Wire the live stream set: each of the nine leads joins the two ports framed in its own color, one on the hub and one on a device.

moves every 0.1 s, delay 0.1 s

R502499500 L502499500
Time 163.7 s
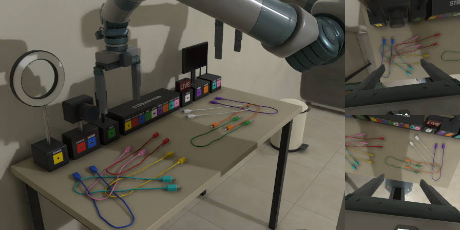C524 R555584575500600500563500578128e599530645 L462604502500600500563500578128e499503432

R502497500 L502497500
R502493500e500495500 L502492500e498495503
R501486500e500488500 L501485500e498487503
R501479500e500480500 L501477500e498479503
R502472500e500475500 L502471500e499474503
R502466500e500471499 L502466500e500472502
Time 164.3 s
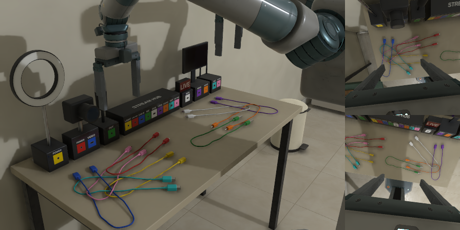C524 R554580575500600500563500578128e599526645 L462601502500600500563500578128e499499432

R502467500e500472499 L502467500e500472502
R502471500e500475500 L501471500e499474503
R502474500e499477500 L501473500e498475503
R501474501e499476500 L501473500e498475503
R501473501e500475500 L502472501e498474503
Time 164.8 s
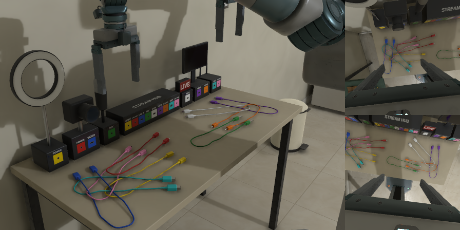C524 R555567574500600500563500578128e599514645 L462588502500600500563500578128e500488432

R502472500e500474500 L502472500e498474503
R502472500e500474500 L502472500e498474503
R502473500e499475500 L502472500e498474503
R502473500e499475500 L502472500e498474503
R502473500e499475500 L502472500e498474504
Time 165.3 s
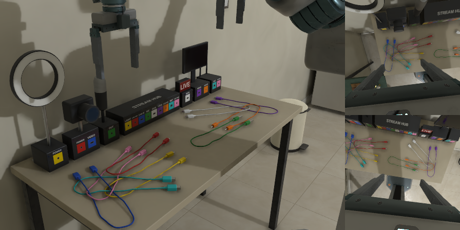C524 R555557575500600500563500578128e599503645 L462578502500600500563500578128e500476432

R502473500e500475500 L501472500e498474504
R502474500e500476500 L502473500e498474504
R502476500e499477500 L502475500e498475504
R502480500e499480501 L502480500e496477504
R502486500e499488501 L502486500
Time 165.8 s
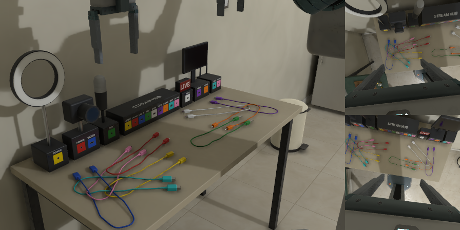C524 R555545574500600500563500578128e599492645 L462566502500600500563500578128e500465432

R501493500e500493501
Re500498500
hold
hold
hold
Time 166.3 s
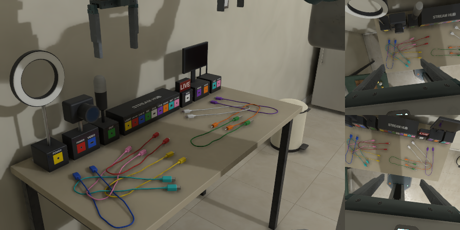C524 R554542575500600500563500578128e599488645 L462563502500600500563500578128e499461432

R510502488493502498460 L511502504501504501500
R517505474484505495460 L521507509501509502500
R524504458473510491460 L534512515501519502500
R526498448466514487460 L545516520500528501500
R525487442459518484460 L553519524499537499500
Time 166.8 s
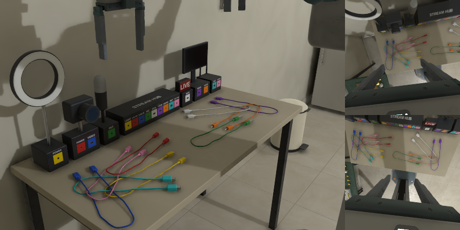C524 R558543567505599485567508574079e600494647 L467565504499600501570500572128e499461432

R522475440456521481482 L556522526498543498500
R515463445454524479500e523558515 L555523529501546500500
R507453453454526477500e526557513 L552523532508546502500
R497445465455527476500e528554511 L548523536518543502500
R489440475456527474500e529552509 L544523540526538500500
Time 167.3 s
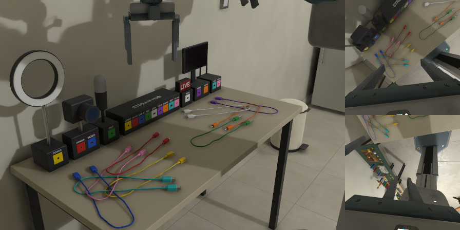C524 R565533544513569429589523539033e608515653 L489574515499600502598501520128e496462441

R479438489458528473500e531549508 L540525548526528499500
R470439502459528471500e531546506 L536526555522519498500
R462444519460528470500e534543506 L532525558514510498500
R457450533460528469500e535538505 L528523555
R452460546461529468500 L522518545
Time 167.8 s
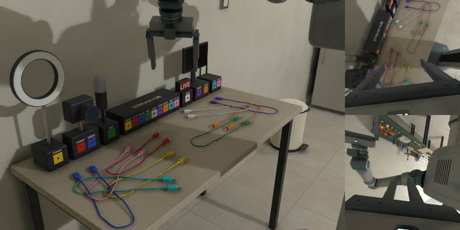C524 R556509539494514401600495493033e620534656 L505585535506595531598500479128e490474445

R450469555462529467500 L517513532
R448482563463528466500 L510507517
R448495570464528465500 L506502507
R450511577465527464500
R453525583466527463500 L501499500
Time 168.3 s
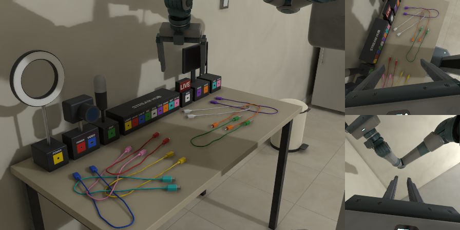C524 R535498563452476416576441473033e636544659 L512591548507594533598500479128e486476460

R460541588466527463500
R467554590467527462500
R478568588468527461500
R488579585469526461500
R501589579470526461500
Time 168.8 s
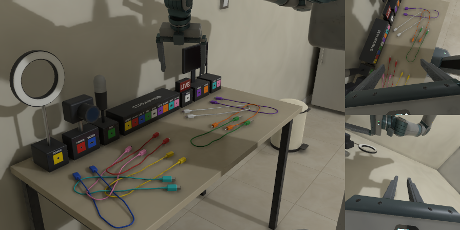C524 R520512595416478450531405490033e654541663 L512591548507594534598500479128e486476460

R512596572471525461500
R524600563472524461500
R535602555473523461500
R547601545475522461500
R558599536476520461500
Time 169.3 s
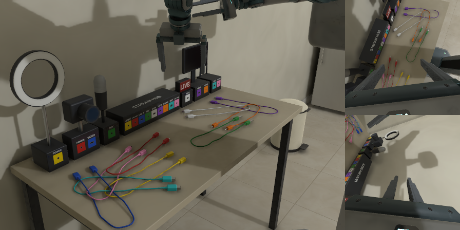C524 R524554628403521488476410536033e669531667 L512591548507594534598500479128e486476460

R568596526476519461500
R577592518477519461500
R585585509478518460500
R592577501479517460500
R593566494480515462500e515484500
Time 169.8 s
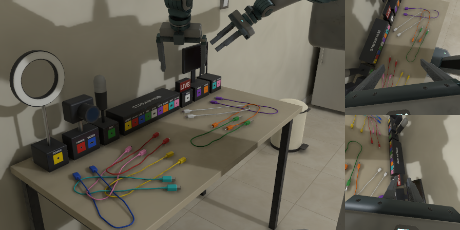C524 R552595640426567497452451573033e679522667 L512591548507594534598500479128e486476460

R591554489482514465500e513488499
R578540486485511470500
R563527487489508476500
R539514490493504485500
R519506494
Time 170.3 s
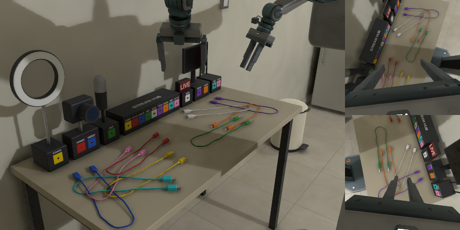C524 R587617636463592487456495589033e686518666 L512591548507594534598500479128e486476460

hold
hold
R500499499
hold
hold
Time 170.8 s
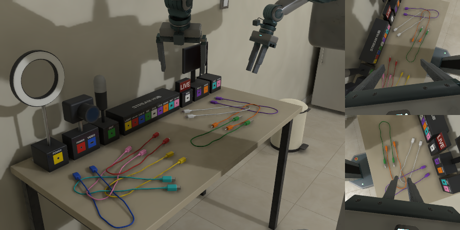C524 R592619635469594485456500590033e686518666 L512591548507594533598500479128e486476460

hold
R500498499 L501499498
hold
L501499498
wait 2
B501502503
B503506512
R500499498 L500499498 B505514524
B507521537
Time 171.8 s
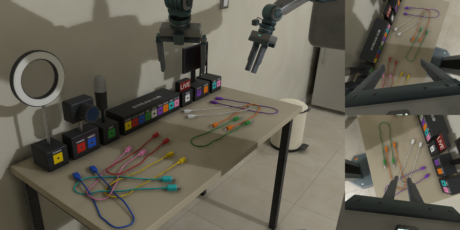C524 R590619634469594484455500589033e683518666 L511591546506594533598500480128e486476458

B510528549
B512534559
B513539566
B513542572
B513543576
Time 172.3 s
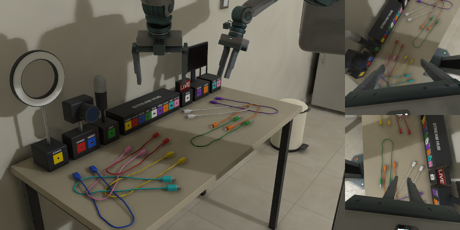C524 R552619613473594479439500579033e638518662 L491591511500594534600500499128e484476420

B514544578
B514544577
B513542574
B512539568
B511534560
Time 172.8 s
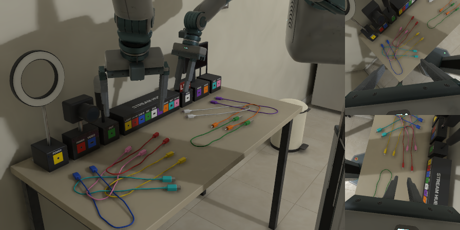C524 R506619569480594472420500559033e576518641 L476591455491594533596500527128e495476365

B510529551
B508522540
B506515527
B503507514
hold
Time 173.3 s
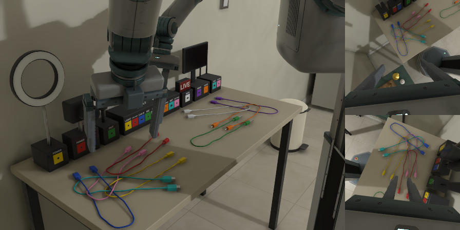C524 R486618538485594470411500545033e541518619 L475591420485594532591500542128e509476334

hold
hold
hold
hold
hold
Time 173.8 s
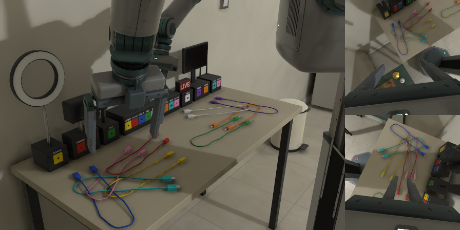C524 R485619536485594469410500544033e540518619 L475590418485594531590500544128e509476333

hold
hold
hold
hold
R500499498
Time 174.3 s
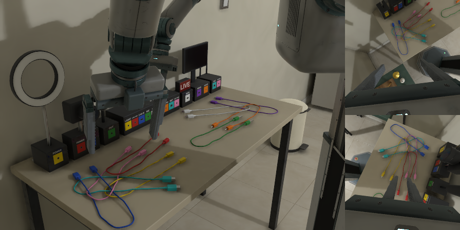C524 R484619536485594469410500544033e539518619 L475591418485594531590500544128e509476333

R499498497
R498498495500499501500
R497497494e496504498
R496497492499498502500e497509497
R495496490499498502500e495509496
